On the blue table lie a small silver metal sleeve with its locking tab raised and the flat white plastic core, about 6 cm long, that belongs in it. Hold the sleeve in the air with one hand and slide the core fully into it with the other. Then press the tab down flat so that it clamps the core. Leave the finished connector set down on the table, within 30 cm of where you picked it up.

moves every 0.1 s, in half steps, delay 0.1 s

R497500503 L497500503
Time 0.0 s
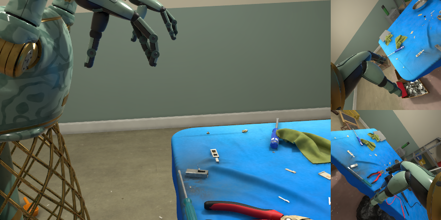C519 R479524392500600500600500505081t513490603i518589604m503590605e444474440 L489526481500600500400500495081t513510603i518411604m503411605e441474531

Rm500499500
Ri498500500m500484499
Ri496500500m500463488
Ri496500500m501453468
Ri497500500m502465463
hold
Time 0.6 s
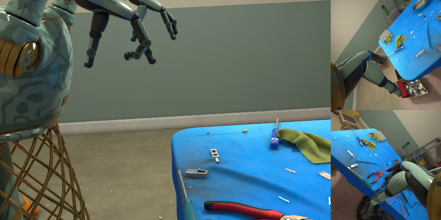C519 R479524392500600500600500505063t513490603i514589604m504540577e444474440 L489526481500600500400500495081t513510603i518411604m503411605e441474531

hold
Rm500499494
Rm500500496
Lm500501500
Li498500500m500516499
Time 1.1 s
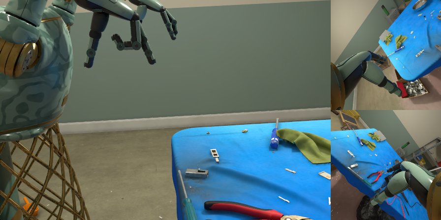C519 R479524392500600500600500505061t513489603i513589604m505536563e444474440 L489526481500600500400500495081t513510603i518411604m503411605e441474531

Li497500500m500537488
Li496500500m501547468
Li497500500m502535463
Lm501515473
Li499500500
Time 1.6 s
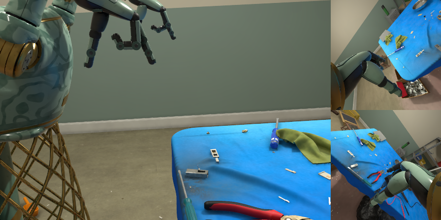C519 R479524392500600500600500505061t513489603i513589604m505536563e444474440 L489526481500600500400500495061t513510603i513411604m505463569e441474531

Lm500501494
hold
hold
Re486492494
Rt500501500e475486490 Lt500499500i500501500
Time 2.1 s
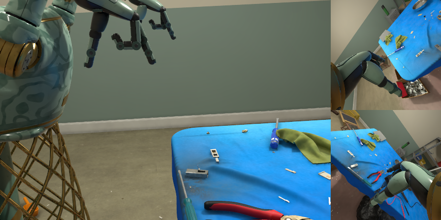C519 R479524392500600500600500505061t513489603i513589604m505536563e443473439 L489526481500600500400500495061t513511603i513411604m505464563e441474531

R501504507t500508501i500492501 L499502501497498500500t500491501i500509501
R508514515t500511498i500489497 L500506503492494500500t500487501i500512501
R521530530503500500500t500514492i500486490 L502512506484490501500t500485501i500515501
R533548546t500513487i500488487e507508517 L505520506479486500500t500487500i500514500
R541560558504500499500t500510489i500490490e497502511 L507524507473482500500t500488500i500513500
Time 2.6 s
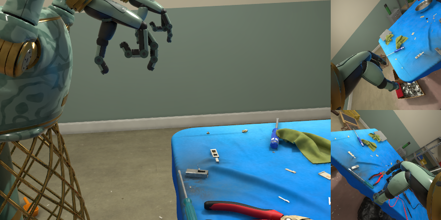C519 R484531398499600502600501505035t513506597i513571596m505536563e442474442 L490529481500599489401499488036t513494605i513429605m505464563e441475533

R542564562507500499500t500510493i500490495e496498501 L504526507470478500500t500487500i500512500
R543566563t501509497i501490499e508504500 L504526507469478501500t500489500i500512500
R545568562504500499500t501506499i501495500e519508497 L505526506469478501500t500491500i500510500
R545568562507500499500i500495500e524508484 L507526505470478500500t500491500i500505500
R545568562507500499500t500501500i500497500e527508470 L507528505470480500500t500497500i500503500
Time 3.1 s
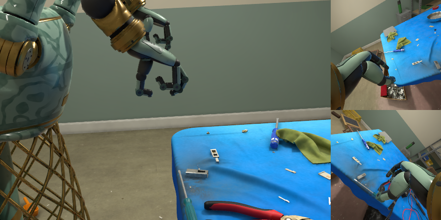C519 R496550415499600507600501505018t514517590i514560591m505536563e445475441 L492536482505592462405492469012t513479605i513445605m505464563e442477538

R547568562506500498500e537514472 L504528504469480501500t500496500
R546568564506500498500t500503500e548526482 L504526504469478501500t500491497i501511497m500500499
R546568564506500498500t500502499i501497499m500500499e554536492 L505528503470478500500t500499500i500502500
R547566562507500499500t501509497i502491496m500500498e556548503 L505528503470478500500t500501500i500498500
R547566562507500499500t500502499i500498499m500500499e556556509 L504528504469478501500i499495501
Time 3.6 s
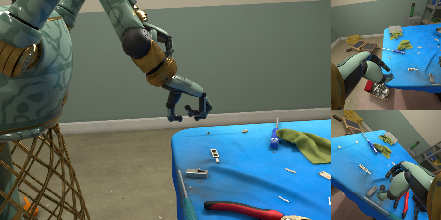C519 R510568432498599512600501505011t514521589i515554590m505536562e457483438 L495543482514578439413480455005t513474604i513449605m505464562e445481542

R546568561506500498500t500500501i499503501m500500501e552562513 L505528506469478501500
R545566559506500498500m500500501e546564513 L504528504469478498500
R542562556506500498500e540566512 L504528502469478498500
R533550546 L504528502469478501500
R522534531503500497500 L504528502469478501500
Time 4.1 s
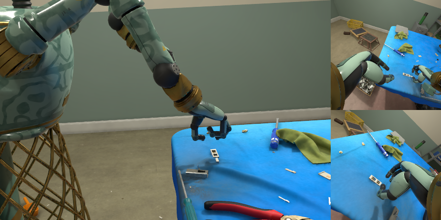C519 R521586447499599516600501505013t514521590i514557591m505536562e468498442 L497550483528557423423465446007t513475604i513447605m505464562e452492549

R512518516 L503528500469478501500
R504506504501500499500 L503530500470478500500
R500500500 L504530499470478500500
L504530499469480501500
L506528500469480501500
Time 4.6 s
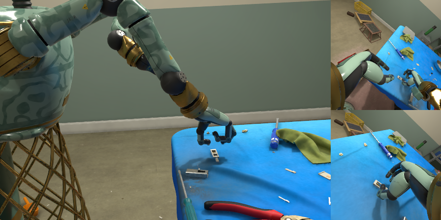C519 R523588450499599517600500505013t514521590i514557591m505536562e469501443 L499557483543536417434450444008t513475604i513447605m505464562e457505552

L506528500470478500500
R496500498 L504530499470478500500
L503530497470478500500
L501528499472480501500
L504526499472480501500
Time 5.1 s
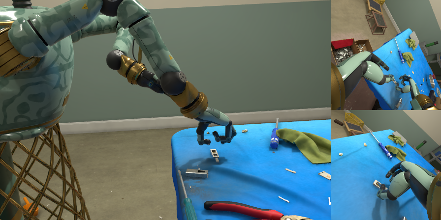C519 R523588449499599517600500505013t514521590i514557591m505536562e469501443 L502565483561510421446432450008t513475604i513447605m505464562e461524552

L503522497476484500500
L501516499484488501500
L499508499492494500500
L499502499497498500500
hold
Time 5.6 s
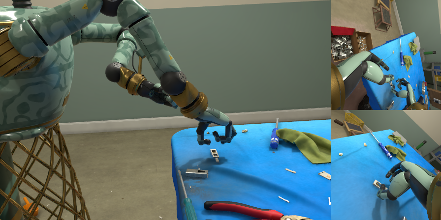C519 R523588449499599517600500505013t514521590i514557591m505536562e469501443 L503568483568500427451425455008t513475604i513447605m505464562e462531551

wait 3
R494500500 L496498498
hold
R496500498
R496500498
hold
hold
R497504500
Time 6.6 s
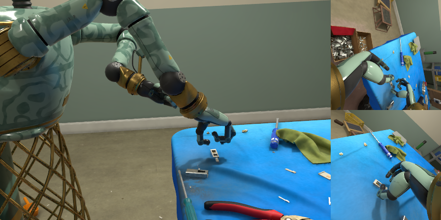C519 R523588449499599517600500505013t514521590i514557591m505536562e469501443 L503568483568500427451425455008t513475604i513447605m505464562e462531551

R496508498500498500500
R493514498500496500500
R493520498501496499500e512518487
R495524497e512520487
R496520496500498500500e509520495
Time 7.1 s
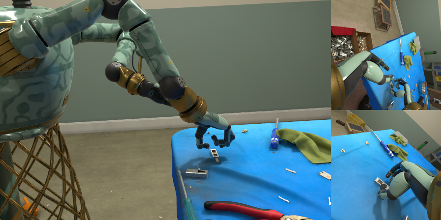C519 R522591449499598517600500507013t514521590i514557591m505536562e470504442 L503568483568500427451426455008t513475604i513447605m505464562e462531551

R496516498e507518499
R497510500
R497506500
hold
hold
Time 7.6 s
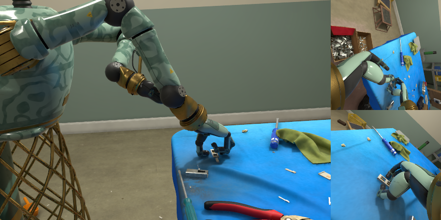C519 R522595449499598517600500508013t514521590i514557591m505536562e471506442 L503568483568500427451426455008t513475604i513447605m505464562e462531551

hold
R496502498
R496504498
hold
R497502500
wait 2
Rt500504501i500496501
hold
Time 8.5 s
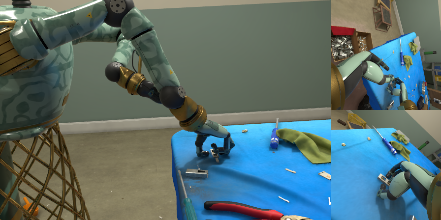C519 R522595449499599517600500508012t514522590i514557591m505536562e471507442 L503568483568500427451426455008t513475604i513447605m505464562e462531551

Ri501495500
Rt501503500i501495500
Ri501495500
Rt500499500i500495500
Ri500499500
